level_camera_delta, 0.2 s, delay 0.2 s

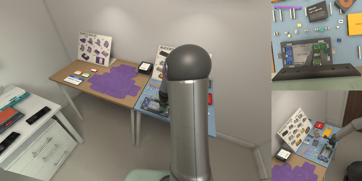R 192 647 506, 12 96 27, 91 0 -41, 22. Base. Camera 691, 0 70 71, 100 0 0

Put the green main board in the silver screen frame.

R498505499500502499491 B500500500
